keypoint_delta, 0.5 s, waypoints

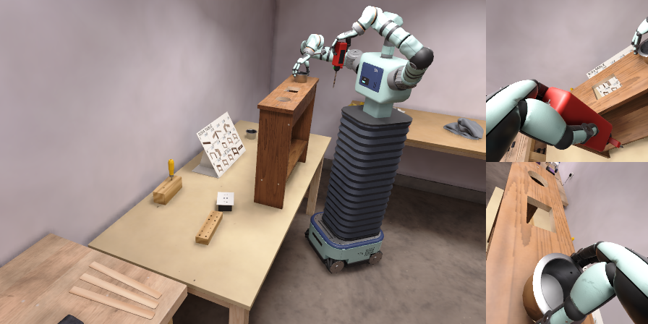R 349 469 1942, 2 100 -9, -86 -3 -51, 81, tips 13 -12 103, 17 88 104, 3 77 106. L 471 294 1670, -6 100 6, 99 7 -8, 32, tips 30 -16 104, 15 -63 105, 3 -58 104. Base. Camera 1787, 2 47 88, 100 -4 0

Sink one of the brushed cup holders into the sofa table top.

R500504500488499492511500506t500514503i498490502m501493499 L500499500486499501515501499t496475493i501514497m501507497 B500500500
